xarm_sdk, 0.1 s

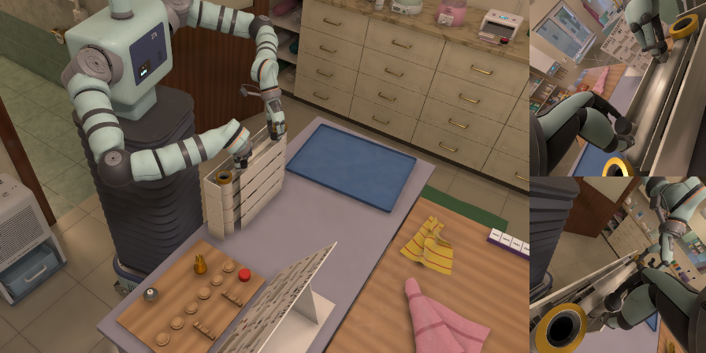R 449 -152 1097, -1 -1 -100, 3 100 -1, 22, tips 13 15 104, 13 63 105, 6 36 62. L 489 16 1098, -1 1 -100, -78 62 1, 21, tips 12 -16 104, 13 -63 105, 5 -37 62. Base. Camera 821 -1034 1968, -23 68 -69, 93 36 4
right.set_servo_cartesian([449.2, -152.0, 1097.4, -179.5, -0.3, 178.5])
right.set_gripper_position(230)
right.move_thumb(12.8, 15.4, 104.2)
right.move_index(12.5, 63.3, 105.3)
right.move_middle(5.7, 36.3, 62.1)
left.set_servo_cartesian([488.5, 15.5, 1097.9, 179.3, -0.1, -128.4])
left.set_gripper_position(219)
left.move_thumb(12.2, -16.3, 104.4)
left.move_index(12.8, -62.7, 105.5)
left.move_middle(5.4, -36.5, 61.7)
base.move(0.0, 0.0, 0.0)

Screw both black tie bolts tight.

right.set_servo_cartesian([449.1, -150.4, 1097.9, -179.6, -0.3, 205.5])
right.set_gripper_position(232)
right.move_thumb(12.9, 15.2, 104.2)
right.move_index(12.6, 63.6, 105.3)
right.move_middle(5.7, 36.6, 61.7)
left.set_servo_cartesian([489.8, 14.5, 1098.6, 180.0, 0.2, -101.2])
left.set_gripper_position(218)
left.move_thumb(12.4, -16.1, 104.4)
left.move_index(12.9, -62.2, 105.4)
left.move_middle(5.4, -36.6, 61.9)
base.move(0.0, 0.1, 0.0)
